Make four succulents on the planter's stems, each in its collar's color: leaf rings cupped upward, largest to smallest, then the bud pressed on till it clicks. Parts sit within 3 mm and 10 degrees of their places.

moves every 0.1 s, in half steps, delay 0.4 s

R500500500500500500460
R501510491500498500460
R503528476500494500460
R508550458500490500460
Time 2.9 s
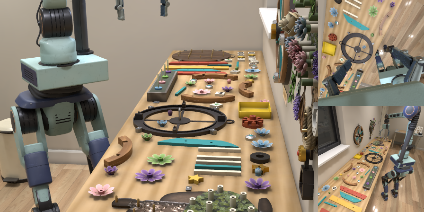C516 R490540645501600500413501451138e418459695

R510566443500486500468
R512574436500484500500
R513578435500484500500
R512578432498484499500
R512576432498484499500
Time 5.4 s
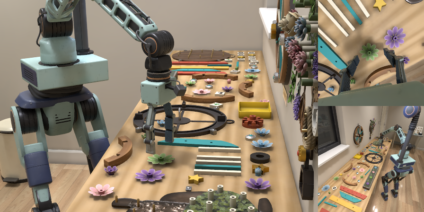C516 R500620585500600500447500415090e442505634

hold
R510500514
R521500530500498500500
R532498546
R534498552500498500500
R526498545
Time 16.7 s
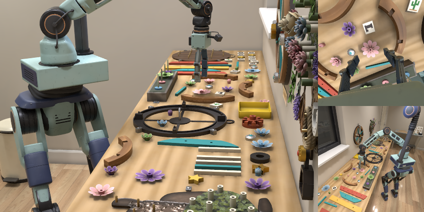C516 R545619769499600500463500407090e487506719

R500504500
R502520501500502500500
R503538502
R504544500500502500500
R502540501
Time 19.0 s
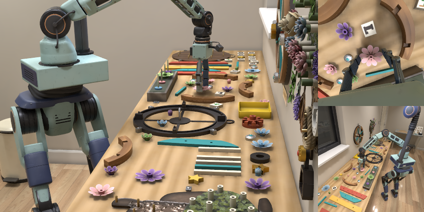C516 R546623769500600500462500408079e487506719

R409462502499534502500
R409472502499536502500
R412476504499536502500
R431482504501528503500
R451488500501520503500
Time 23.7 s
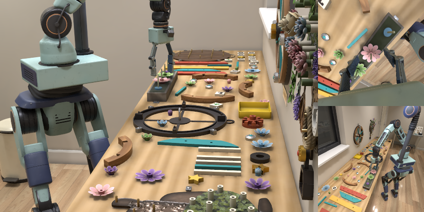C516 R504606776501600500427501432090e461477722

R492506389e472482447
R492506389499496502500
R492506389499494502500
R491506393
R493506391498496499500
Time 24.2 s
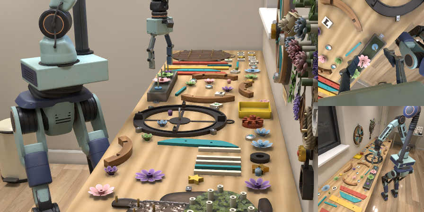C516 R502599751500600500429500430090e451469708

R493506387498496499500
R492506389497496501500
R491506393499496502500
R494506390499496502500
R493506391498496499500
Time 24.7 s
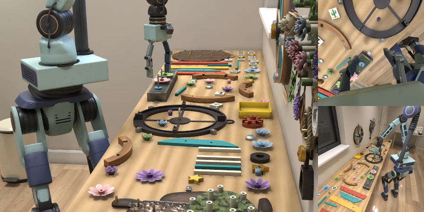C516 R500601721501600501432501427090e444466697

R492506389498494499500
R493506391
R493506391499496502500
R493506391499494502500
R493504391
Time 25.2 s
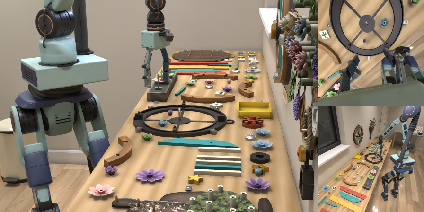C516 R498602691501600501435501424090e440466687

R494506390498496499500e492516448
R493506391498496499500e492518448
R492506389497496501500e492520448
R494506393497496501500e496522450
R493506391498496499500
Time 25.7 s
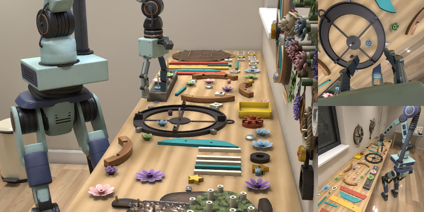C516 R496604661500600501439501421090e438470674

R492506389498496499500
R493506391500496500500
R494504393500496500500
R494506390498496499500
R492506389498496499500
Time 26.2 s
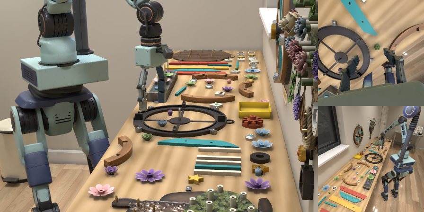C516 R494606631500600501442501419090e437477659

R493506391497494501500
R494506390
R492506389498496499500
R493508391498496499500
R491512390498496499500
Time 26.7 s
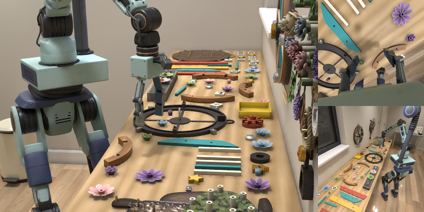C516 R493607601500600501446501416090e436488645

R495528395498496499500
R495542407
R497552437497498501500
R500552467
R503532488
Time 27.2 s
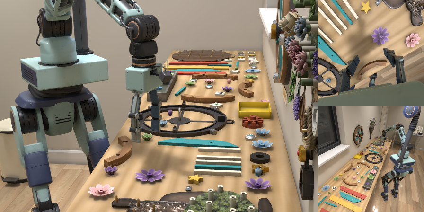C516 R491610572500600501449501414090e438507631

R502510497
hold
hold
R514500497498502499500
R525500494500504500500
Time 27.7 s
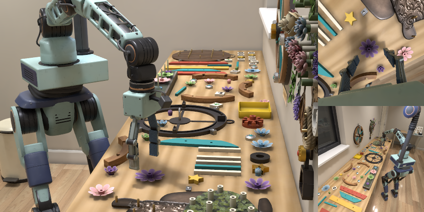C516 R490621560500600501450500413090e441520626

R521500497
hold
hold
hold
R500520500
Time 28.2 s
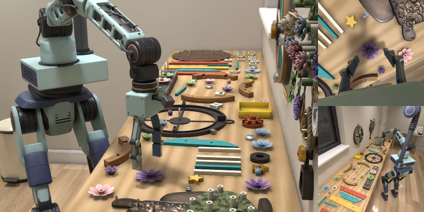C516 R494621559500600500449500414090e444523626

R500540500
R500548500
R500540500
R500526500
R500512500
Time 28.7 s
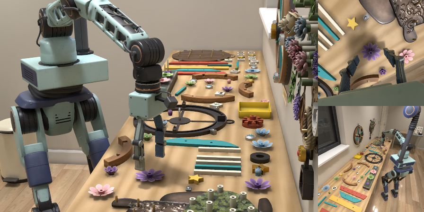C516 R494623559500600500449500414090e444526626

hold
hold
R500500500500500500486
hold
hold
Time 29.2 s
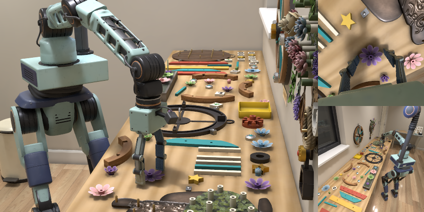C516 R494631559500600500449500414090e445529625

hold
hold
hold
R500474500
R499448502
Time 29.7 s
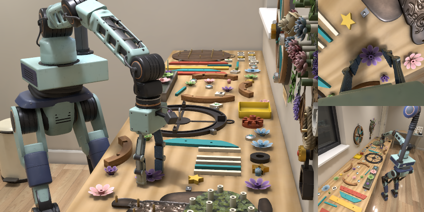C516 R494631559500600500449500414079e445529625

R491422514e478440510
R483412527
R475408543
R467416560
R462424568
R460428567
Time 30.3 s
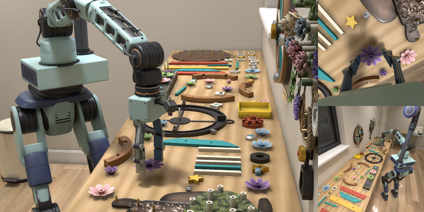C516 R492618561500600499449499414079e440516628

R469442556
R477456544
R488478523
R496494507
hold
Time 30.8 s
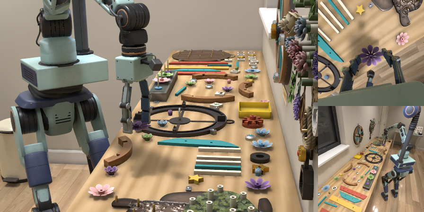C516 R483597577500600499449499414079e429490640

hold
hold
B496504505
B489511514
B481519524
